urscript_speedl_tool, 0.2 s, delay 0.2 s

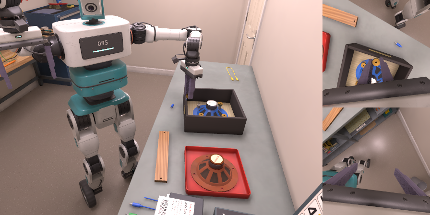R -438 356 700, 0 100 0, -82 0 -58, 128. L 149 576 984, 0 100 -1, -41 1 91, 24. Base. Camera 717, 1 55 83, 100 -2 0

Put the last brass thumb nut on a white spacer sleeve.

speedl(in_tool([0.000, 0.000, 0.000, 0.00, 0.00, 0.00]), a=5) # right
rq_move(0) # right
speedl(in_tool([-0.153, -0.013, 0.146, -0.02, 0.00, -1.44]), a=5) # left
rq_move(229) # left
set_base([0.000, 0.000, 0.00])
